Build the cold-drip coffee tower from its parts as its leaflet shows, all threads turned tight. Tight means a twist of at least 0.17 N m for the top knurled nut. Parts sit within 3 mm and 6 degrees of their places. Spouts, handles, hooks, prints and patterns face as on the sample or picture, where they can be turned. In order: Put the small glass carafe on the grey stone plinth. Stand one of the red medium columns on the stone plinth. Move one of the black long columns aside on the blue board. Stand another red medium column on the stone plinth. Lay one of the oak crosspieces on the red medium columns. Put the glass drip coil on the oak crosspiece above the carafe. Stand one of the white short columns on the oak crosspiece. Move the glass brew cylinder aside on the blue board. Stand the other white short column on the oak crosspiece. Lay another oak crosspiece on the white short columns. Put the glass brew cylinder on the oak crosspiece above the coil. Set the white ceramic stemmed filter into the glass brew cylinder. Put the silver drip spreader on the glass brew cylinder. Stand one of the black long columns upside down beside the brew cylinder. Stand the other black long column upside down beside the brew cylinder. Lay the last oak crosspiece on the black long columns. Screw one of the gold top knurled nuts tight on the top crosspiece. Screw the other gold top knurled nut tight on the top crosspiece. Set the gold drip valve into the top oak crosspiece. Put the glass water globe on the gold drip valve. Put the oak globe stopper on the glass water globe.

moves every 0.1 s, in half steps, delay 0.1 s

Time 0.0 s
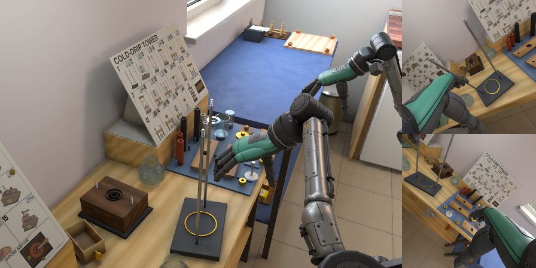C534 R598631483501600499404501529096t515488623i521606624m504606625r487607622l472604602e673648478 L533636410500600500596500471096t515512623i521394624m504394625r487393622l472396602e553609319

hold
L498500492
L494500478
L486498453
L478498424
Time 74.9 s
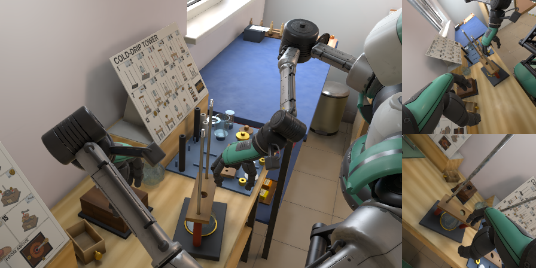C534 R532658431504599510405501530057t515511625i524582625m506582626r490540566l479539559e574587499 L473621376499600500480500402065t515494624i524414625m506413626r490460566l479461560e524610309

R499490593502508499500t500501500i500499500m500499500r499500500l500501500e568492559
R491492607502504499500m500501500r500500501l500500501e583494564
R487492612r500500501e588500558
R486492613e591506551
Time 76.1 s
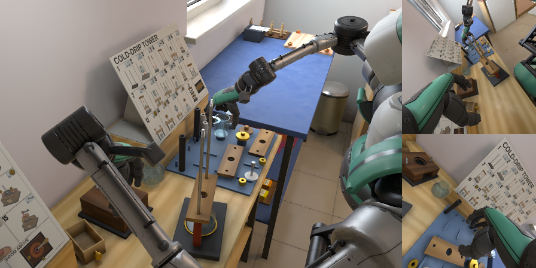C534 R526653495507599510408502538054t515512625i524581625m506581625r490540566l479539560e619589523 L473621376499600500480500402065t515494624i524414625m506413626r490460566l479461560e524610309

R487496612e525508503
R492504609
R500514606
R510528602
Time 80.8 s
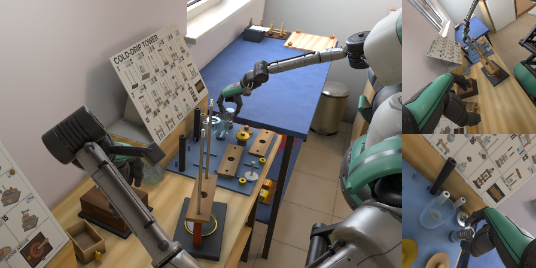C534 R539681560506599511408501540032t515523624i524570626m506569625r490540562l479540556e633600524 L473621376499600500480500402065t515494624i524414625m506413626r490460566l479461560e523610309

R495444489t501512497m500494498r500500497l500500498
R492434476t501514497i499493498l500500498
R486424462r500501497l500501498
R482416448m500494498l500501498e507484500
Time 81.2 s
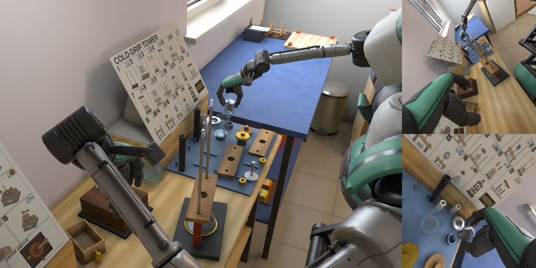C534 R537669556506599512408501540032t515523624i524569625m506569625r490540559l479540553e636599523 L473621376499600500480500402065t515494624i524414625m506413626r490460566l479461560e523610309

R479410440i499492499e503478501
R480410437
R479410436r500501499l500501499
R477412434
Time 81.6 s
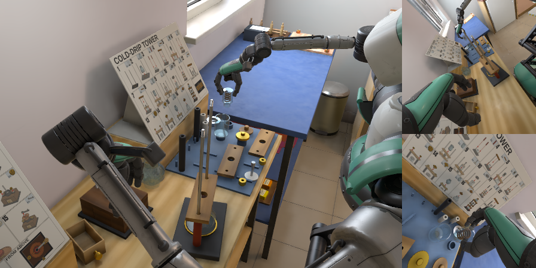C534 R533651544506599512408501540032t515523624i523569626m506569625r490541557l478541551e638595523 L473621376499600500480500402065t515494624i524414625m506413626r490460566l479461560e523611309

R479414433
R482426426499498498500r499502499
R486442417
R494464407500496500500
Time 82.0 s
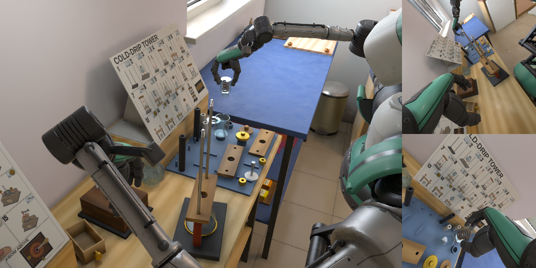C534 R529634530506599512408501539032t515523624i523569626m506569625r490543556l478542551e634591523 L473621376499600500480500402065t515494624i524414625m506413626r490460566l479461560e523611309

R497482398500494500500e485480498
R500496391500492500500
R503502387500492500500
R504504386497492499500
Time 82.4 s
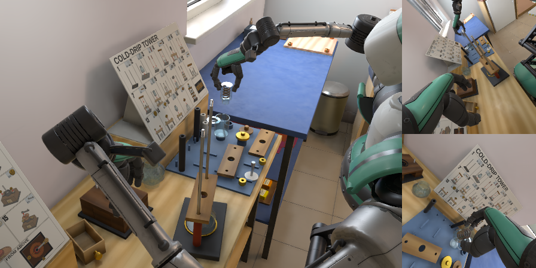C534 R529631508506599513406501535032t515523624i523569626m506569625r490543556l478542551e630588523 L473621376499600500480500402065t515494624i524414625m506413626r490460566l479461560e523610309

R504504386497492499500
R502504386499492498500e451472493
R502504386500492500500e443468488
R503502385500492500500e436468484
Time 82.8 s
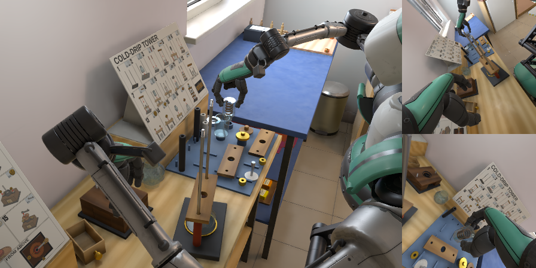C534 R530632485505599513405501530032t515523624i523569626m506569625r490543556l478542551e622584522 L473621376499600500480500402065t515494624i524414625m506413626r490460566l479461560e523610309

R503504385500490500500e430470478
R504504386499492498500e424468472
R504504386497492499500e421470464
R503500385498492501500e416472456
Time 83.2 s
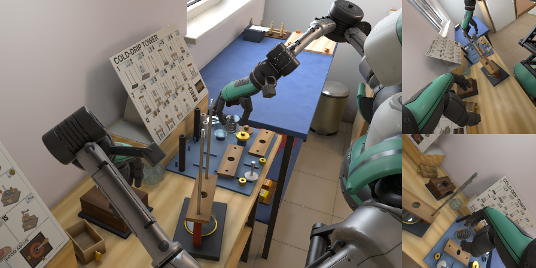C534 R531633462505599514403501524032t515523624i523569626m506569625r490543556l478542551e608577517 L473621376499600500480500402065t515494624i524414625m506413626r490460566l479461560e523611309

R504506386500492500500e413476448
R499508392499492498500e416478442
R491516402499492498500e421486438
R474528422e429498443
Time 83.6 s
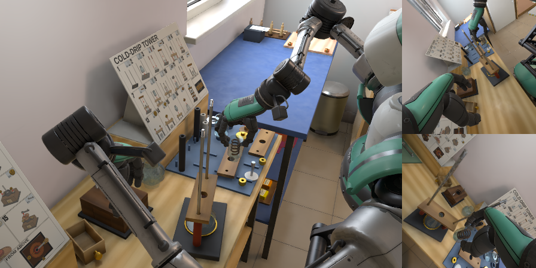C534 R531635439504599514402501519032t515523624i523569626m506569625r490543556l478542551e590572507 L473621376499600500480500402065t515494624i524414625m506413626r490460566l479461560e523611309

R459542443498496501500e439514451
R442550468e451526463
R434554485e460528471
R438548499
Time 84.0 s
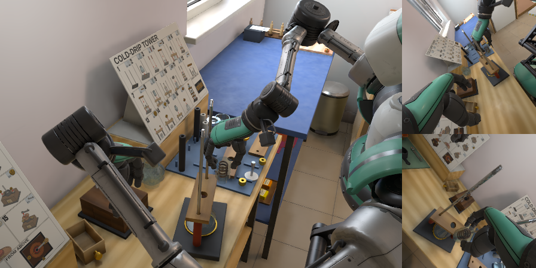C534 R521644428504599514401501517032t515523624i524569626m506569625r490543556l478542551e576574496 L473621376499600500480500402065t515494624i524414625m506413626r490460566l479461560e523610309

R449536501t502514497i499492498m500494499
R465524505
R480514506
R490506504
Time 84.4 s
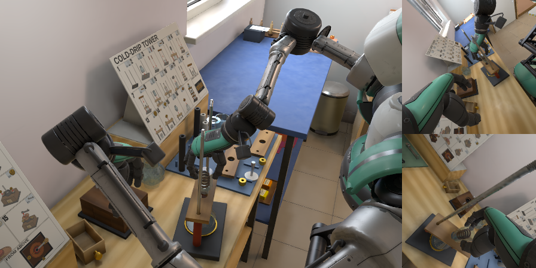C534 R512651428504599514401501516031t515523624i523569626m506569625r490543556l478542551e571579492 L473621376499600500480500402065t515494624i524414625m506413626r490460566l479461560e523610309

R498502501
R500500500
hold
hold
hold
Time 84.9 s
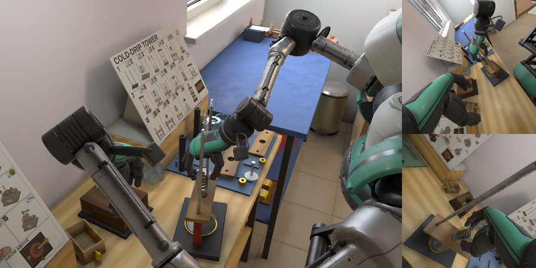C534 R511652428503599514401501516031t515523624i523569626m506569625r490543556l478542551e571579492 L473621376499600500480500402065t515494624i524414625m506413626r490460566l479461560e524610309

R501500502
R503502501
R503504501499500503500
R504506502498500504500
R504510502498500504500
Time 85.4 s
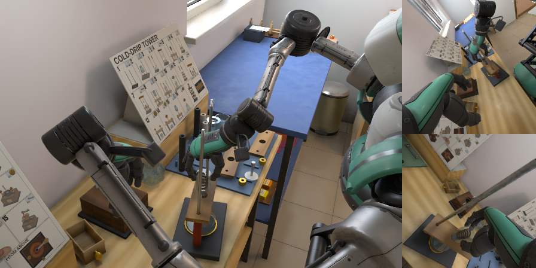C534 R511652429502599513401500516031t515523624i523569626m506569625r490543556l478542551e571580492 L473621376499600500480500402065t515494624i524414625m506413626r490460566l479461560e524610309

R503512501
R500512500
R500510500
R500510500
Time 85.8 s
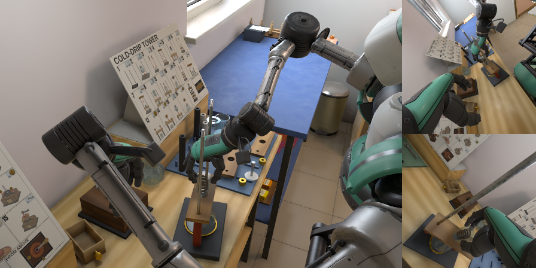C534 R511655429501599512401499516031t515523624i523569626m506569625r490543556l478542551e571581493 L473621376499600500480500402065t515494624i524414625m506413626r490460566l479461560e524610309

R500512500
R500512500
R500510500
R500508500
